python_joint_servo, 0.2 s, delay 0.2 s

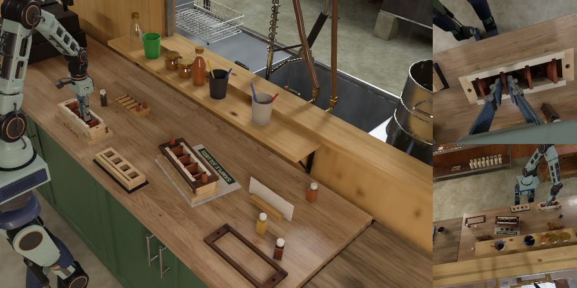R joints -18 23 7 120 -4 38 28, 402 168 988, -1 0 -100, 1 100 0, 16. Torso joints 432. Base. Camera -349 -1344 2103, 57 55 -61, 72 -69 4
arm.servo_j([-0.323, 0.396, 0.115, 2.097, -0.066, 0.656, 0.489])
arm.gripper.move(0.016)
torso.move(0.432)
base.move(0.000, 0.000, 0.000)

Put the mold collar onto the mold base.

arm.servo_j([-0.316, 0.357, 0.119, 2.094, -0.059, 0.695, 0.481])
